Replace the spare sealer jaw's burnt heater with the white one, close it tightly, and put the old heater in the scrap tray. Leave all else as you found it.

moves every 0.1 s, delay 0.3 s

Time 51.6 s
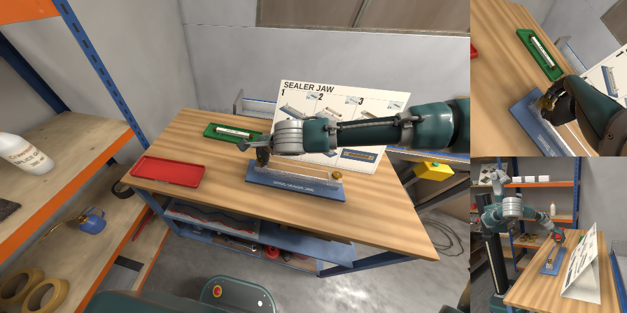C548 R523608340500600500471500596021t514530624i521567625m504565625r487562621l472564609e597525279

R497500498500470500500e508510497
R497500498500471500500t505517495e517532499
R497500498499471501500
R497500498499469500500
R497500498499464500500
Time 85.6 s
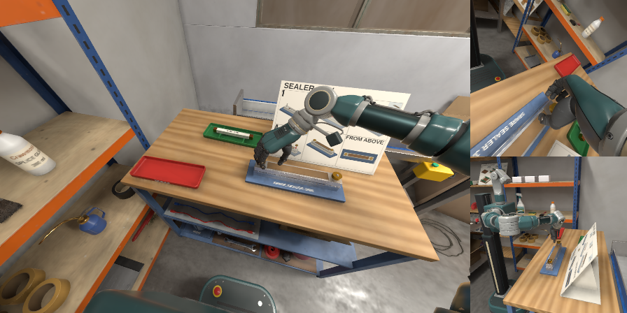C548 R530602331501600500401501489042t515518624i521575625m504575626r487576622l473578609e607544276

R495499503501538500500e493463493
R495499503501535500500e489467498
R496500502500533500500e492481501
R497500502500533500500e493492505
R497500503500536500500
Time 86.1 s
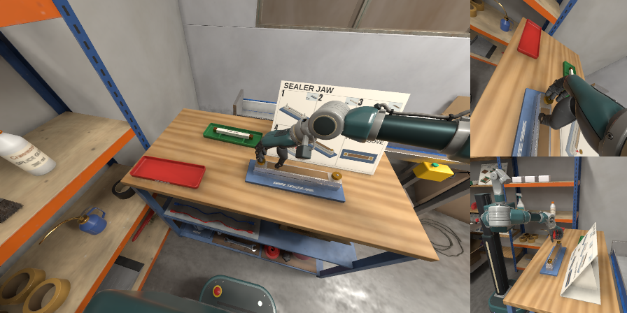C548 R528602334500600499419501558042t515518624i521575625m504575626r487576622l472578609e608530269

R496499504501539500500
R495500505501542500500
R495500505501544500500e473492526
R495500505500545500500e467489528
R496499505500545500500e462491529
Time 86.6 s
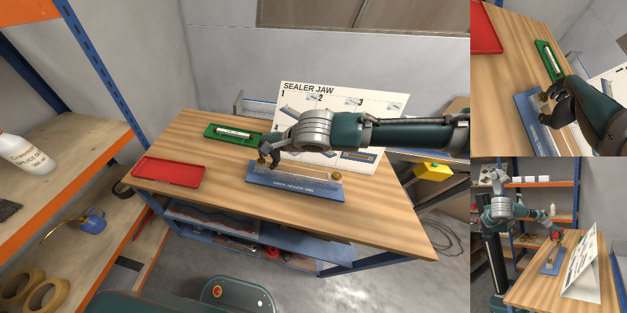C548 R527602335500600499467501594042t515518624i521575625m504575626r487576622l473578609e603524273

R496500504500545500500e462495528
R496500504500545499500e459496527
R496500504499546499500
R496500504499546500500
R496500503499545500500
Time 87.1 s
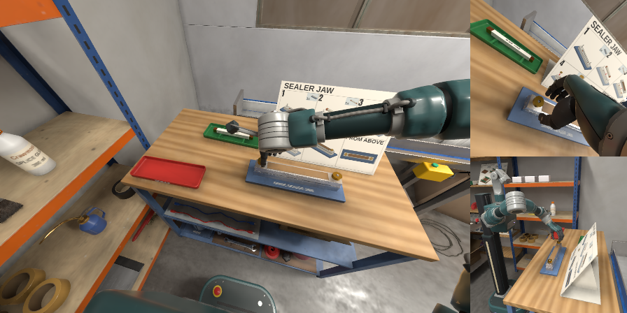C548 R525602338499600500541500591042t515518624i521575625m504575626r487576622l473578609e588521286

R496500503500542500500e468508517
R495500502500535499500
R496500502500526499500
R498500501499515500500
hold
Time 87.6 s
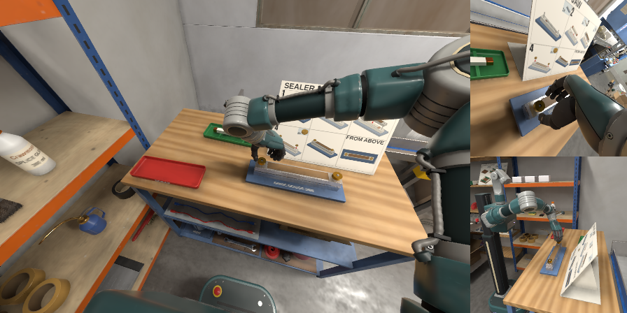C548 R524602340499600500593500536042t515518624i521575625m504575626r487576622l473578609e570523296

R499499499500501500500
hold
hold
R499500499
hold
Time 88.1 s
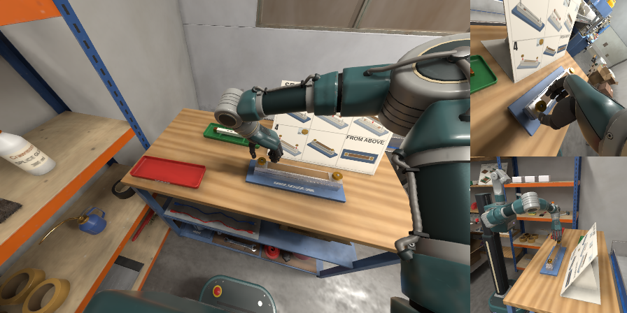C548 R523602341500600500599500512042t515518624i521575625m504575626r487576622l473578609e565524299

hold
R500507499t500503500i500497500m500497500r500497500l500497500
R501514499t500506500i500498500m500498500
R501518499t500503500m500498500r500498500
R500515499t500504500i500498500m500498500r500499500
R499509499t500499500m500499500
R499504499
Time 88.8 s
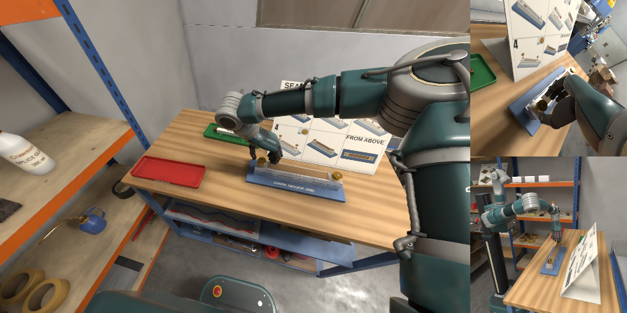C548 R524604340500600500599500512037t515521624i521573625m504573626r487574622l472575609e565526299

hold
hold
hold
R499499499500499500500t500505500i500496500m500494500r500495500l500495500
R499499499500498500500
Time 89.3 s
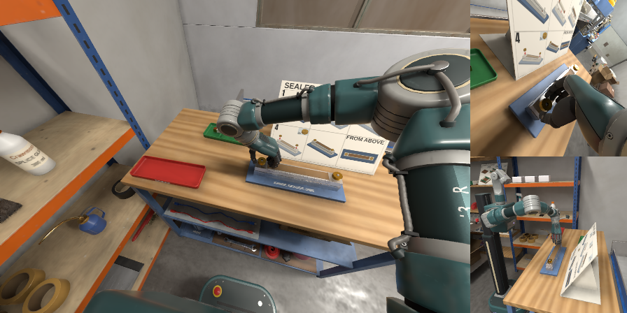C548 R524609340500600500599500512035t515522624i521571625m504572626r487573622l472575609e565528300

R499499499500497500500t500505500i500495500m500494500r500495500l500495500
R499500499500495500500t500505500i500495500m500495500r500495500l500495500
R499500499500491500500t500504499i500498499m500499499r500494500l500494500
R499500499500486500500t501513496i500494498m500497498e505495497
R498500499500477500500t502522493i500489497m500495498
R499499499500467500500t501525492i500487497m500494498
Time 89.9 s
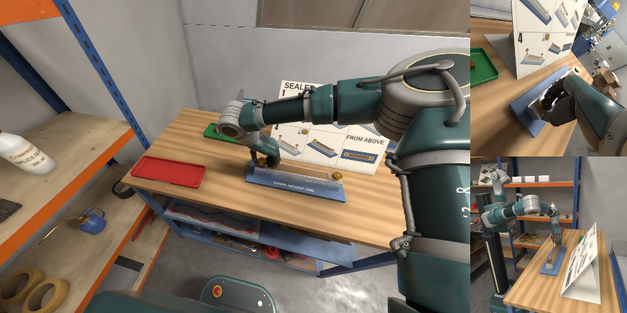C548 R524609340500600500598500520024t515526625i521567626m504565626r487565622l472567609e566528300

R500499499500456500500t500523492i500487496m500493498r500499500l500499500e527490485
R500499498501448500500t497519494r500498500l500498500
R500499498501443500500t495521493i499486496e542494475
R499499498500441500500t491521493r500499500
R498499498500441500500t491520492i499484495e545502469
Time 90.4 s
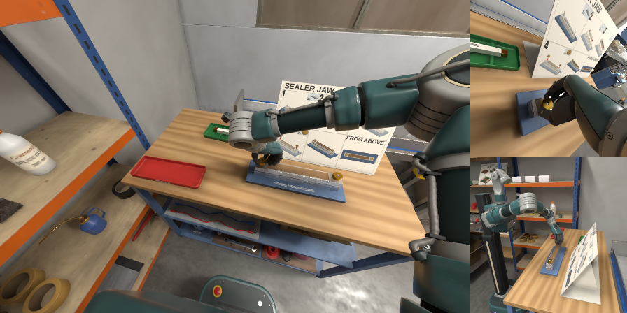C548 R524609340500600499575501566019t522531624i521566625m503564625r487562622l472564609e573525296

R497499499500443500500t489519493
R497499499501449500500t487517493m502495498e529502475
R499499498500456500500e518493480
R502500498500461500500t486516494i500489497m502489496e507487486
R504499499500466500500t496516494i500492498m501492497
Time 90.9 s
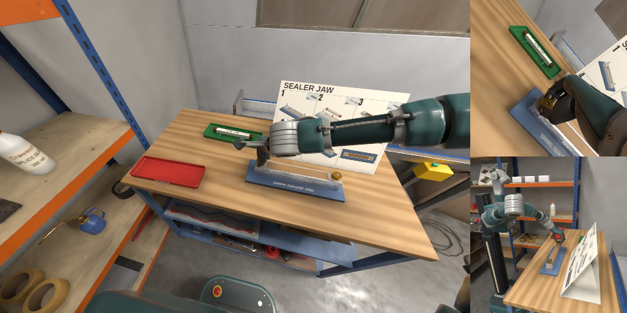C548 R523609340500600499487501599017t524533623i520566625m502565625r487560622l472562609e593524283

R504499500500471500500t496517494i500492498m501490497r500499500l500499500e507504495
R505499502500473500500t496514495r500498500l500498500e516525497
R504499503500473500500t494508497i500496499r500497500e523544498
R504499503500470500500t492501500i499498500m500492498r500498500e522556500
R504498502499466500500t490497501i499500500m500494498l500499500e515563504
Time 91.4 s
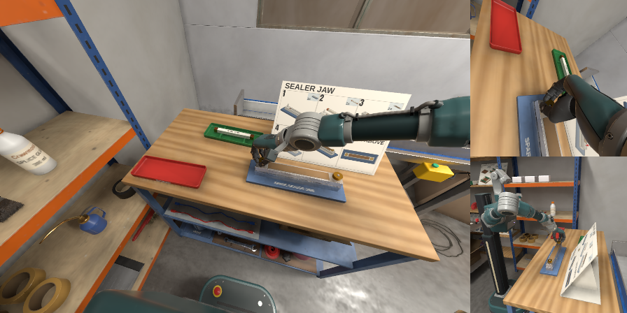C548 R523609339500600500428500569005t525542621i521559624m504566626r487560622l472561609e600524277

R504498502499461499500t489494502i500501500m500496499e505560508
R505499502499455499500t488493502i500501500e492552516
R503499502499448499500t488493502e478534526
R503499503499450500500t487491503i500500501m501497499
R503499504499458500500t487488504
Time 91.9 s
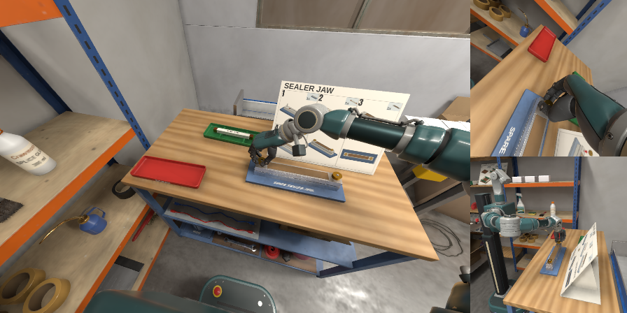C548 R523608340500600501403500523007t527541621i521562625m503564626r487558622l472560609e606546279

R503500505499474500500t487488504m501497499r500499500l500499500
Ri500499500
hold
R501500505500500500500r500499500
Rt486485506
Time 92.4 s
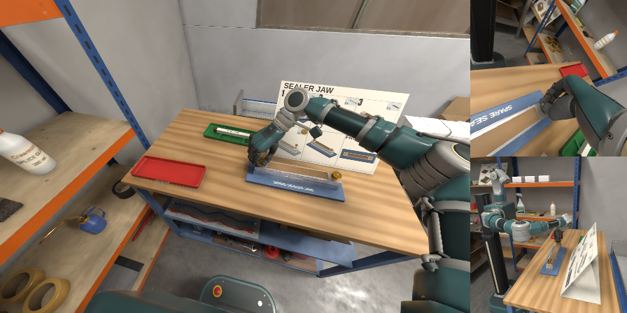C548 R524609340499600500410499457000t529548619i521562626m504563626r487557622l472559609e595557290

hold
R501500505500500499500
hold
hold
R499500501500500500500
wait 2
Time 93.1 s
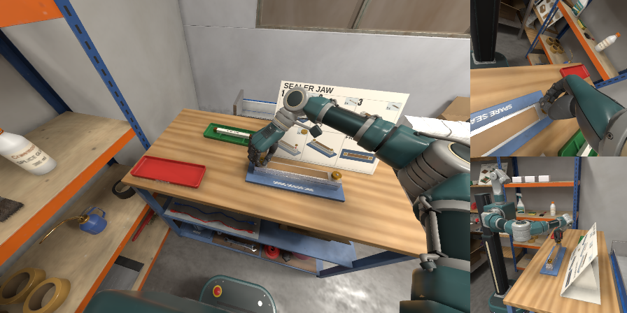C548 R524609340500600500410500456000t529548619i521562626m504563626r487556622l472559609e594557291

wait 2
R500501504t490484505i500502500m500499500r500502500l500501500
R501501506t489479505i500506500m500505500r500509501l500508501
R501501506500501499500t488474505i500512500m500511500r500514500l499513501
Rt488472505i500512500m500512500r500517500l500517500
Rt484467505l501511500
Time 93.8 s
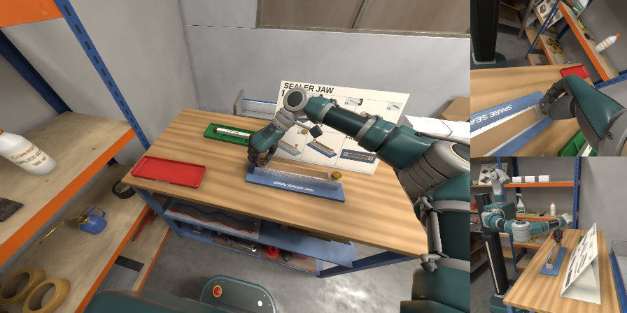C548 R523608339499600500410499456001t528546620i521562626m504562626r487556622l472559609e595557290

Rt481463505l501507499
R503501506t478461504
Rt491488500
Rt501505500
Rt505511501
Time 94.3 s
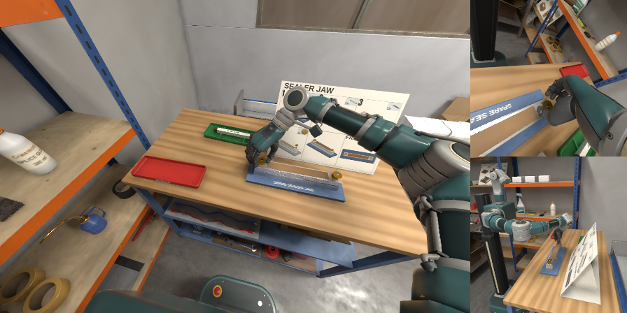C548 R524609341500600501410501457039t519521625i521575626m504575626r487575622l473577610e594557290

Rt505509500
Rt503505500
hold
Rt500501500
R499493499500501500500
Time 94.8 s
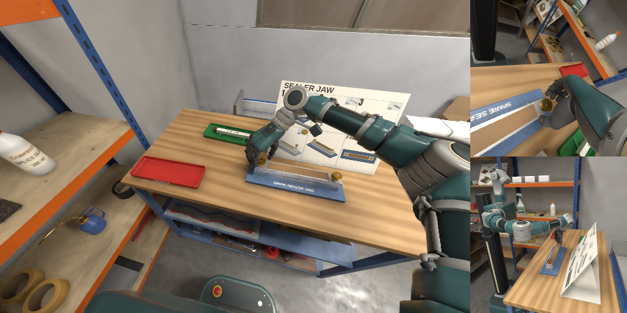C548 R524609340500600500410500457044t514516625i521575626m504575626r487576622l472578609e594557290

R499482499500504500500
R499474499500515500500
R498475499500530500500e519482483
R498479499500541500500
R498482499501546500500
R498485499501547501500
